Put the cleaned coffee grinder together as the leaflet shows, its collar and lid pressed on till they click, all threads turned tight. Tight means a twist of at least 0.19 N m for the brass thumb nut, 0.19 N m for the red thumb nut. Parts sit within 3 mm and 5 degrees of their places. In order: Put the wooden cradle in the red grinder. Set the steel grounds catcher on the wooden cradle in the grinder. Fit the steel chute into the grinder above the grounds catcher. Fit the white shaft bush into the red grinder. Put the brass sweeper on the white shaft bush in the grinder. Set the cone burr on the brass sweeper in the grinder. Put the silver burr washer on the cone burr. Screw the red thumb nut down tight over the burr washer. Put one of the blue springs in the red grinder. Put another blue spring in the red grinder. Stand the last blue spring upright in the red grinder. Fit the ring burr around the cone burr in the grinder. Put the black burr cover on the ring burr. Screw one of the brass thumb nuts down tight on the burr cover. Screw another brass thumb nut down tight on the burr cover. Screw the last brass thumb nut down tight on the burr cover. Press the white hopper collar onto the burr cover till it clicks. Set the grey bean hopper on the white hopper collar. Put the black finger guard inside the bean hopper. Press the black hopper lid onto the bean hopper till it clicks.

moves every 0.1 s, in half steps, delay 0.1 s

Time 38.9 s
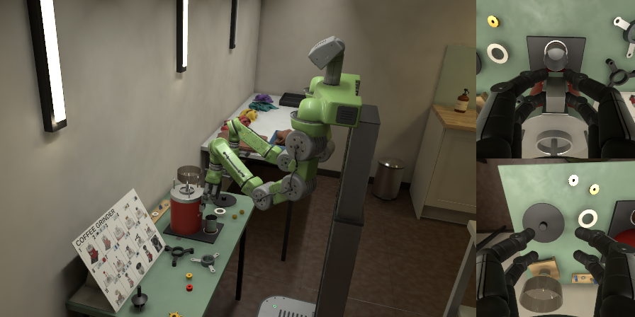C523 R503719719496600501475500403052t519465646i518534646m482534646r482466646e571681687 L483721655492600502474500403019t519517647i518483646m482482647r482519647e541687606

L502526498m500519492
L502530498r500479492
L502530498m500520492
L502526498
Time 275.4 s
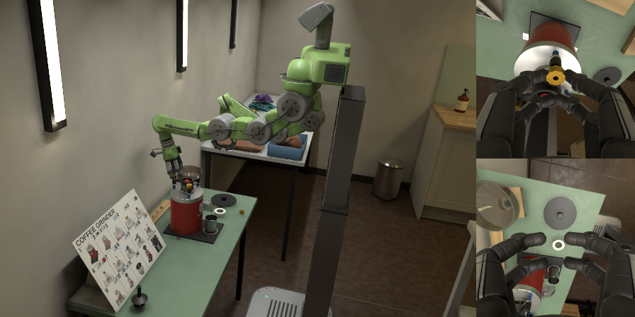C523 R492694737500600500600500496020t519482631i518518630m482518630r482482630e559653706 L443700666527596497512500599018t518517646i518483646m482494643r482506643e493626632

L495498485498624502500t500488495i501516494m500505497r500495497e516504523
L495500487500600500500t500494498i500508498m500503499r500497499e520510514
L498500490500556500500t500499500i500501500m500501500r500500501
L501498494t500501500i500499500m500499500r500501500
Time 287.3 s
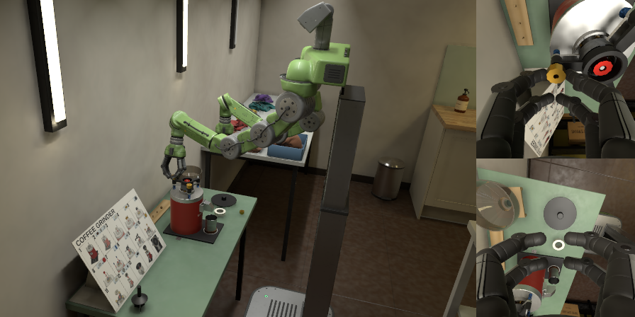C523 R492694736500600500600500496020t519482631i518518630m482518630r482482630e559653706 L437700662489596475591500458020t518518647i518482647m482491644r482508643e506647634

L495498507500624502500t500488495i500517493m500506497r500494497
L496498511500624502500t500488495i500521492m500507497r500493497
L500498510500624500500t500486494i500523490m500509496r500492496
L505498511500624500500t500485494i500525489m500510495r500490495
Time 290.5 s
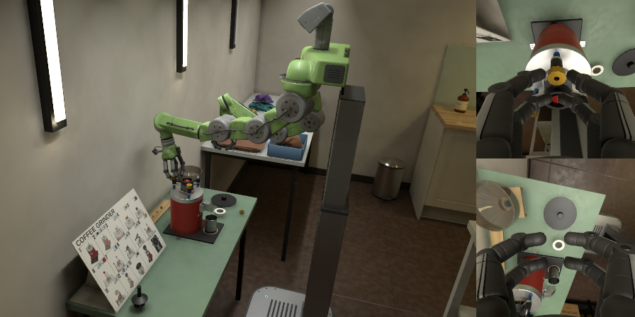C523 R492694736500600500600500496020t519482631i518518630m482518630r482482630e559653706 L442700665526596493523500597026t518521647i518479647m482487644r482513644e494629634

L502498510500382500500r500506502
L500500508502382500500m500497501
L497498507502382500500
L495498507500382498500
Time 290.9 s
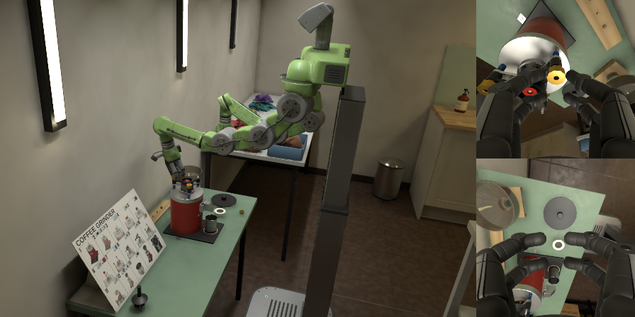C523 R492694736500600500600500496020t519482631i518518630m482518630r482482630e559653706 L442700668522596516442500582026t518521646i518479647m482480646r482520646e498639627

L491498506500382498500
L491500504500382500500
L490500500500382500500
L489500498500380500500
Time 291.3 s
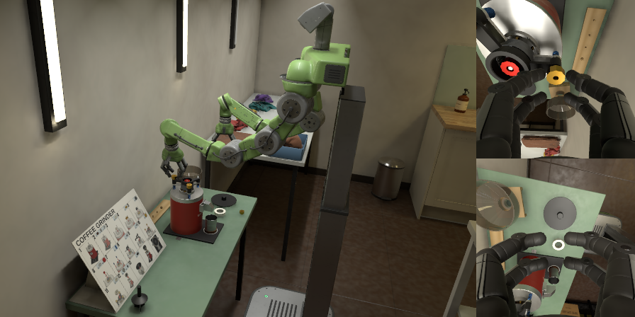C523 R492694736500600500600500496020t519482631i518518630m482518630r482482630e559653706 L439700670503596527401500510026t518521646i518479647m482480646r482520646e506650622

L488500494500380500500
L492500492500382500500
L494498491502382500500
L493498489500382500500
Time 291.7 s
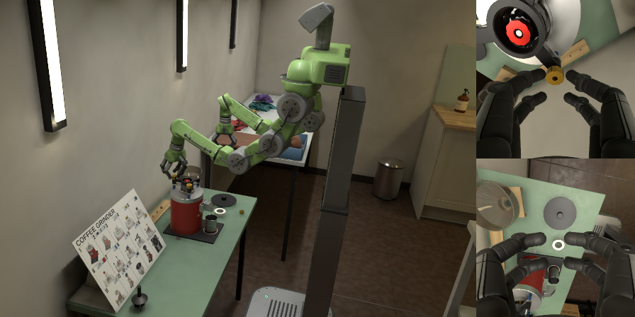C523 R492694736500600500600500496020t519482631i518518630m482518630r482482630e559653706 L436700669481596520427500432026t518521646i518479647m482480646r482520646e514657621

L495500489500380500500
L499500488500380500500
L503500485500382500500
L503498485500382500500
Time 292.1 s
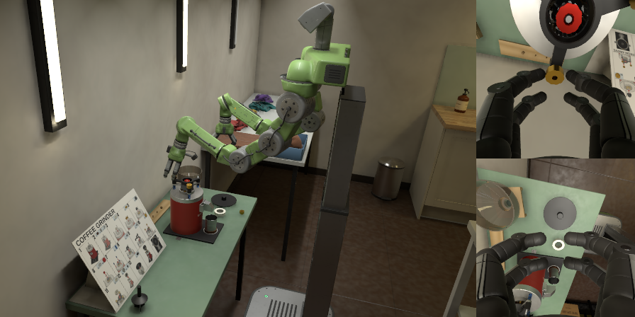C523 R492694736500600500600500496020t519482631i518518630m482518630r482482630e559653706 L435700666473596499504500400026t518521646i518478647m482480646r482520646e516657625

L506498488500382500500
L508498488500388500500
L508498492500424500500
L505498495500466500500t501498500i500504499m500502500r500499500
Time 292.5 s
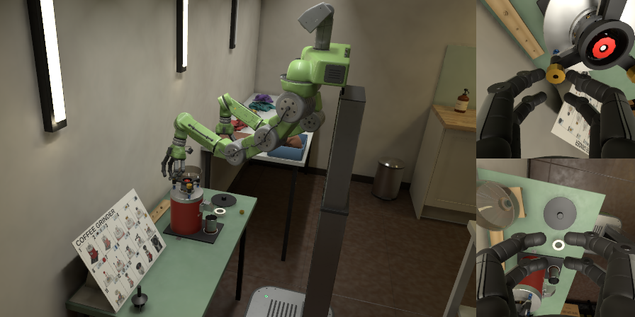C523 R492694736500600500600500496020t519482631i518518630m482518630r482482630e559653706 L436700663481596480574500433026t518521646i518478647m482480646r482520646e511652631

L503498497500490500500t501496500i500506499m500504500r500496500
Li500506500
Lt500496500i500500501m500504500
Lt500498499i500505498m500504499r500497499
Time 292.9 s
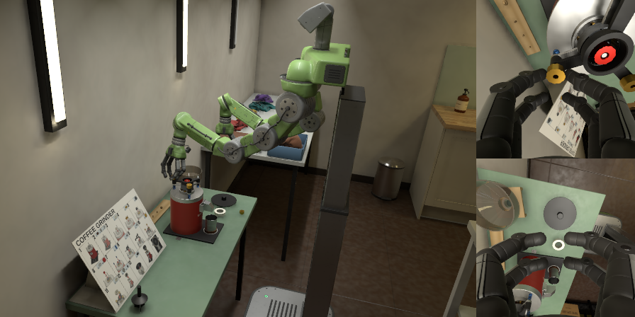C523 R492694736500600500600500496020t519482631i518518630m482518630r482482630e559653706 L436700663483596478580500440021t519518646i518481647m482483646r482517646e510651633

Lt500492497i500515494m500511496r500489496
L502498498t500487494i500523489m500518491r500481492
Lt500486494i500524490m500517492r500482492
Lt500484494i500524490m500512495
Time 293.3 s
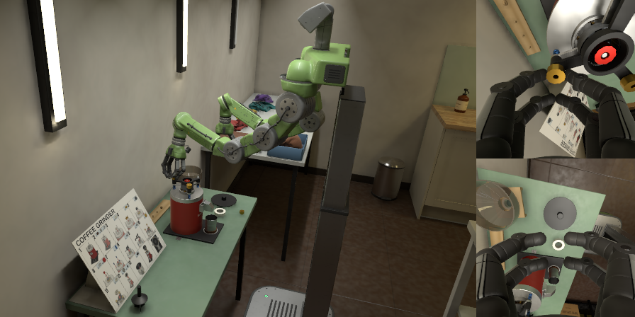C523 R492694736500600500600500496020t519482631i518518630m482518630r482482630e559653706 L436700663483596478580500440018t519517646i518483646m482494642r482506642e510651633

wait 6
L503496497
hold
hold
L500496502500548500500t500486494i500523490m500509495r500491496
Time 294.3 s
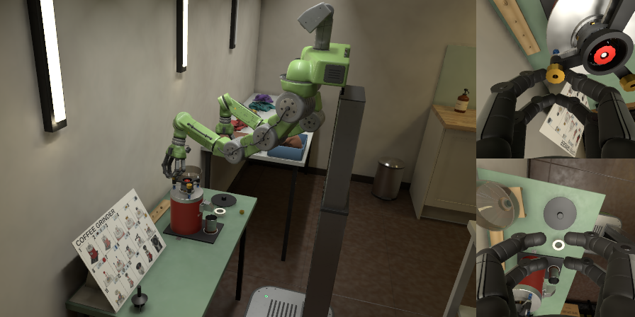C523 R492694736500600500600500496020t519482631i518518630m482518630r482482630e559653706 L436700663483596478580500440018t519516646i518482647m482495642r482506642e510651632

L497496507500596500500
L498498509502618500500
L500498510502620500500t500487494m500508496r500491496
L502496510500620500500i500522491
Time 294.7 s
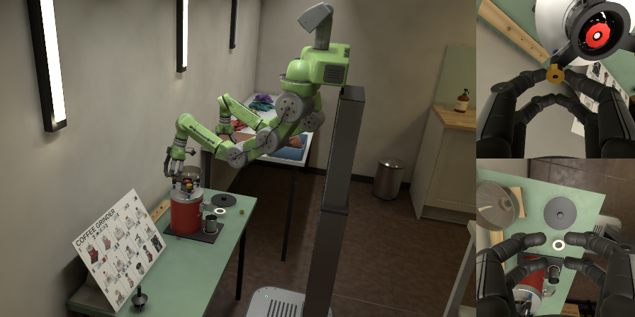C523 R492694736500600500600500496020t519482631i518518630m482518630r482482630e559653706 L435700665475596490538500407018t519516646i518482647m482495642r482506642e514655629

L507496511500620500500t500487495
L509498510500620500500
L512498508502620500500i500523490
L513496505502620500500
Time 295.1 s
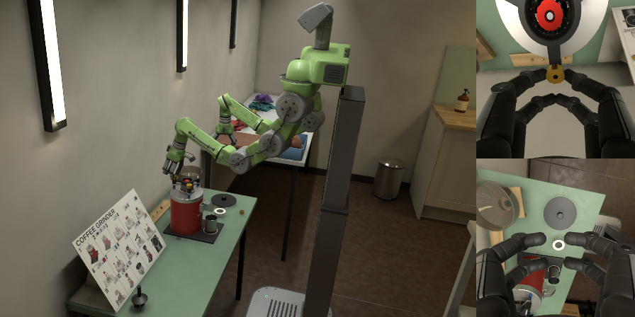C523 R492694736500600500600500496020t519482631i518518630m482518630r482482630e559653706 L435700668476596512455499411018t519516646i518483647m482495642r482506642e516658623

L515496503502620500500i500521491m500507497r500492497
L515498501500620500500
L516498498500622500500t500488495i500519492m500506498r500494497
L515496494500620500500i500518493m500505498r500495498
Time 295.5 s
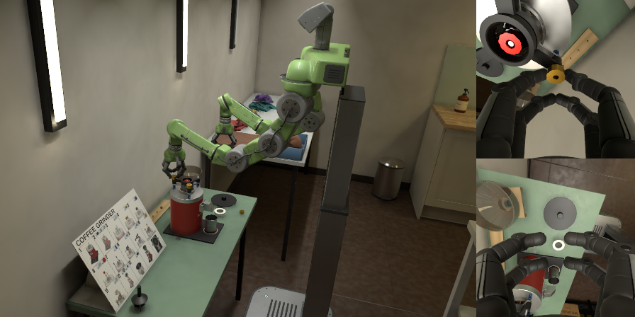C523 R492694736500600500600500496020t519482631i518518630m482518630r482482630e559653706 L438700670493596526403500476018t519517646i518483647m482494642r482506643e511654621

L515496493502620500500t500489495i500517493
L514496489500620500500i500516493m500504498r500496498
L511496487500620500500t500489496
L509498486500620500500t500488495i500517493m500506497r500494497
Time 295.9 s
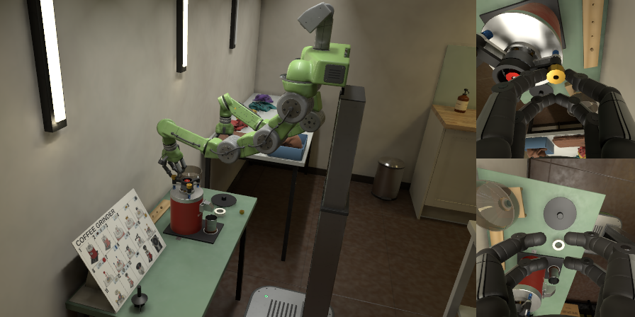C523 R492694736500600500600500496020t519482631i518518630m482518630r482482630e559653706 L441700670516596522419500558018t519517646i518483647m482494643r482506643e502645624

L507496484500620500500t500486494i500520492m500508496r500492496e464440533
L504496483498620500500t500485494i500520491m500509496e473444535
L502498483498620500500i500521491r500491496
L500496484500618502500m500509496
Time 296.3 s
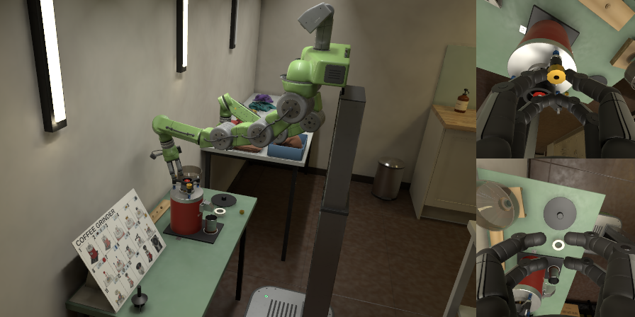C523 R492694736500600500600500496020t519482631i518518630m482518630r482482630e559653706 L443700667527596503491500600018t519517646i518484646m482494642r482506643e495634630

L498496484500620502500i500520491
L495498485500620502500m500508496
L493498487500612500500t500489496i500515494m500506497r500494497
L496496491500574500500t500496499i500505498m500502499r500498499
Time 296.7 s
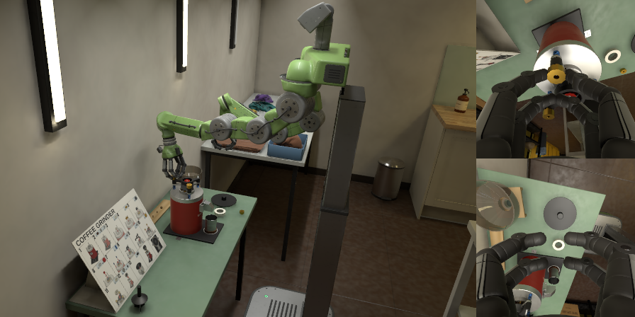C523 R492694736500600500600500496020t519482631i518518630m482518630r482482630e559653706 L441700663519596481570500572017t519517646i518484646m482495642r482506643e495627636

L501496494498534500500t500501500i500499500m500499500r500501500
L502498498500506500500t500501500i500499500m500499500r500501500
L503498497500488500500t500502500i500499500m500498500r500502500
L508498500500446500500t500502500i500498500m500498500r500502500
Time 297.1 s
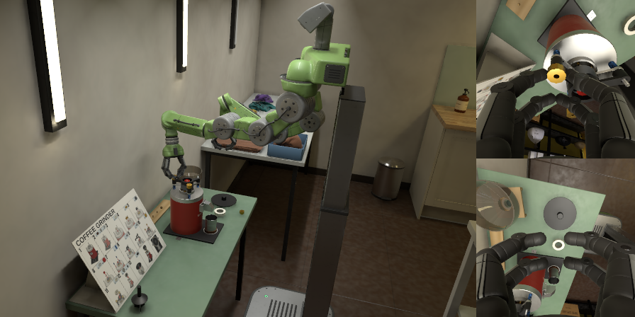C523 R492694736500600500600500496020t519482631i518518630m482518630r482482630e559653706 L440700663512596475590500544021t519519647i518482647m482493643r482508643e497627637

L511498504500404500500t500503500i500497500m500497500r500503500
L510498508500384500500m500498500
L509498510500380500500i500499500
L506498509500380500500t500499500m500494502r500505502
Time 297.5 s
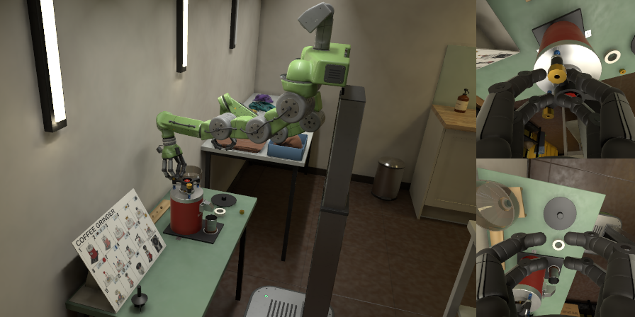C523 R492694736500600500600500496020t519482631i518518630m482518630r482482630e559653706 L442700664523596485552500586027t519522647i518480647m482491643r482510643e494627635

L506498509500380500500t499498500m500492503r500507503
L502498510500380500500m500491503r500508503
L500498508502380500500r500506502
L495498507502380500500m500496501r500504501
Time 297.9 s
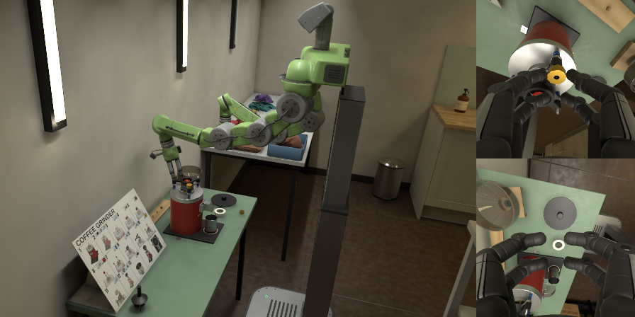C523 R492694736500600500600500496020t519482631i518518630m482518630r482482630e559653706 L442700667526596508468501595026t519521647i518479647m482484645r482517646e496637629

L494498508500380500500
L491500504500380500500
L490500502500380498500r500501500
L490500500500378498500m500499500
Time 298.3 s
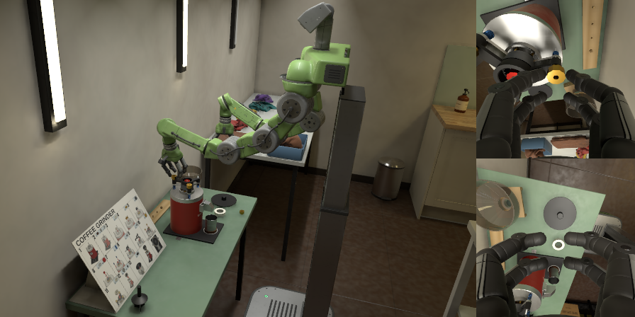C523 R492694736500600500600500496020t519482631i518518630m482518630r482482630e559653706 L440700670510596525407500538026t518521647i518479647m482480646r482520646e504649623

L489500498500378500500
L491500496500380500500
L492498492500380500500
L493498489500378500500
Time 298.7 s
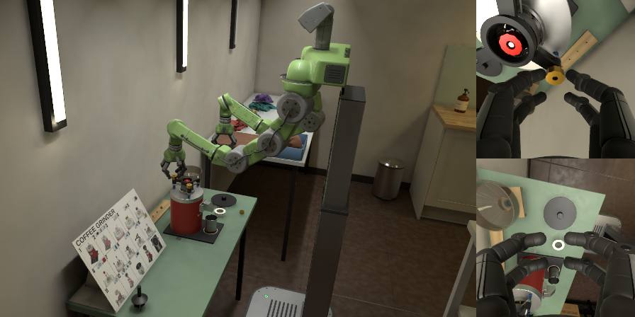C523 R492694736500600500600500496020t519482631i518518630m482518630r482482630e559653706 L437700669488596524411500454025t518521647i518479647m482479646r482521646e512656621

L495500489500378500500
L497500488500380500500
L499500486500380500500
L501498485500380500500
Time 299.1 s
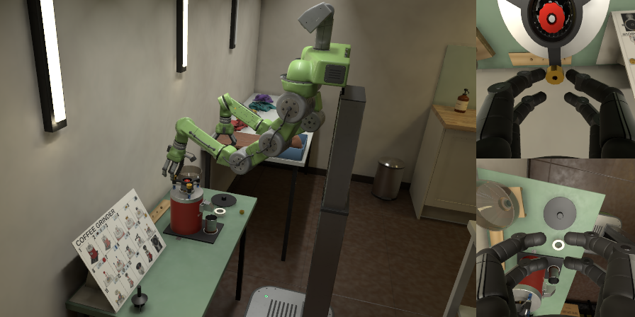C523 R492694736500600500600500496020t519482631i518518630m482518630r482482630e559653706 L435700667474596506478500402026t518521647i518479647m482479646r482521646e516658624

L505498487500378500500
L508498488500380500500
L509498488500380500500
L512498491500380498500
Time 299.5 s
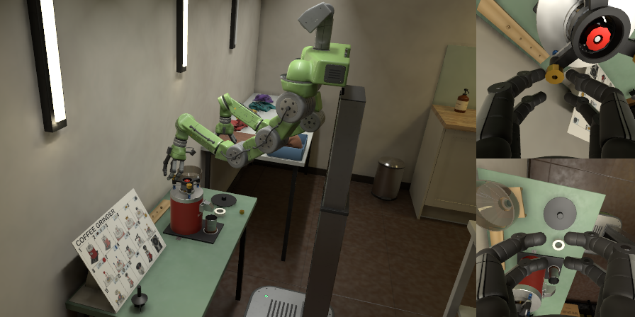C523 R492694736500600500600500496020t519482631i518518630m482518630r482482630e559653706 L435700664478596484560500420026t518521647i518479647m482479646r482521646e512653630

L513498493500386498500
L509496496500424500500
L507496496500466500500t500496499i500503499m500502500r500498500
L505498497500490500500t500494499i500505499m500504500r500495500
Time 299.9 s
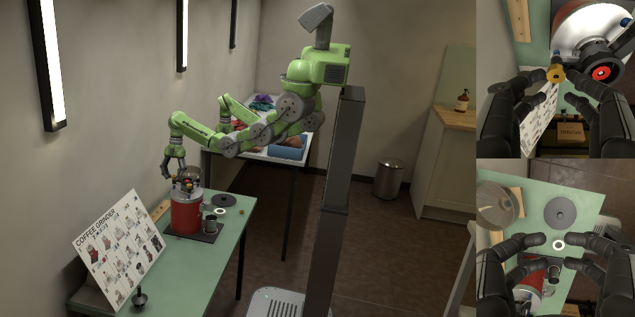C523 R492694736500600500600500496020t519482631i518518630m482518630r482482630e559653706 L438700662495596473598500483026t518521647i518479647m482479646r482521646e505645635

Lt500495500i500505500
Lt500501500i500499500m500504500r500496500
Lt500495498i500508498m500506498r500494498
Lt500489495i500517493m500514494r500486494
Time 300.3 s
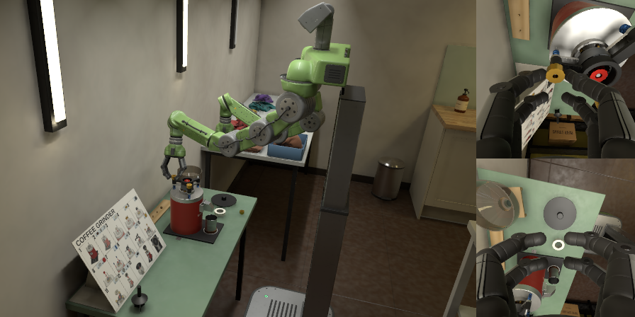C523 R492694736500600500600500496020t519482631i518518630m482518630r482482630e559653706 L438700662496596473599500487021t518518647i518481647m482483646r482516646e504645635

Lt500483493i500524490m500520491r500480491
Lm500515493r500485492
Lt500483493i500523490m500511495r500489495
hold
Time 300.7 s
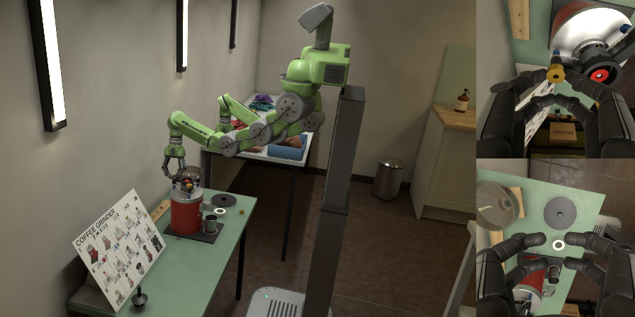C523 R492694736500600500600500496020t519482631i518518630m482518630r482482630e559653706 L438700662497596473599500487018t518517646i518483646m482494642r482505642e504645635

hold
L498498498500546500500t500481492i500527488m500514494r500486493
L492498502500592500500
L493498504500614502500m500514493
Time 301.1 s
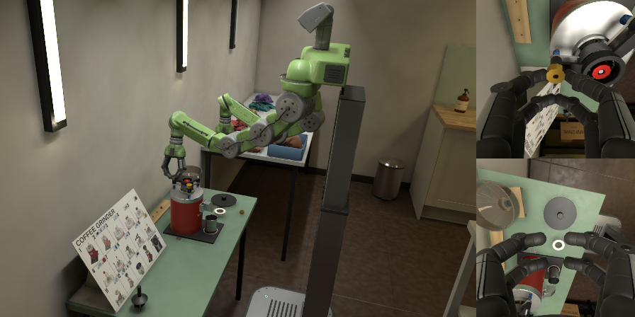C523 R492694736500600500600500496020t519482631i518518630m482518630r482482630e559653706 L437700662491596474594500466017t518516646i518483646m482494642r482505642e505646635

L493498506500616502500t500482492i500526488m500513493r500487493
L495498507500616500500t500483493i500524489m500511494r500489494
L498498509500614500500t500485494i500523490m500509495r500490495
L500498510500614500500t500486494i500522491m500508496r500491496
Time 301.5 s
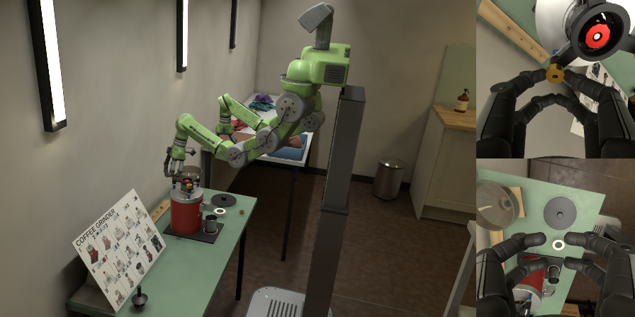C523 R492694736500600500600500496020t519482631i518518630m482518630r482482630e559653706 L435700665475596489538500408017t518516646i518482646m482495642r482506642e513654630

L502498510502616500500i500521491m500507496r500492496
L506498509502616500500t500487495i500520492m500507497r500493497
L508498508500616500500i500519492m500506497r500494497
L512498508500616500500t500488495
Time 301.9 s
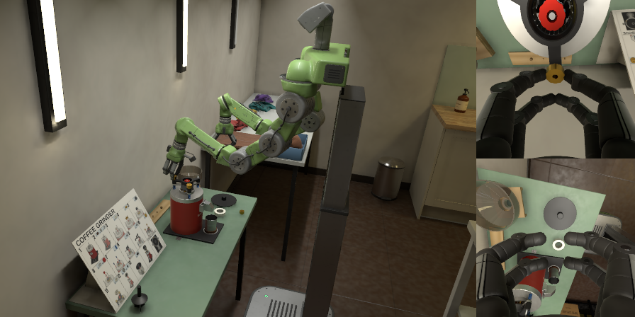C523 R492694736500600500600500496020t519482631i518518630m482518630r482482630e559653706 L435700668475596511458500409018t518516646i518482646m482494642r482506642e516658624

L513498505502614500500
L515498503502614500500i500518493m500505498r500495498
L515498501500616500500
L516498498500616498500
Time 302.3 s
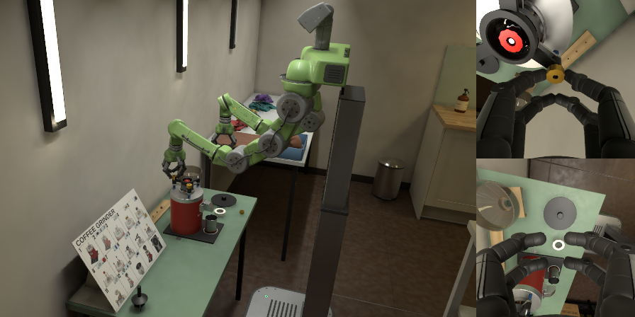C523 R492694736500600500600500496020t519482631i518518630m482518630r482482630e559653706 L437700670491596526405499470018t518516646i518483646m482494642r482506643e513656621

L515498494500614498500t500484493i500523490m500510495r500489495
L515498493500614498500t500472485i500538477m500525484r500474483
L514498491500614500500t500462475i500550462m500537470r500463469
L511498487500616500500
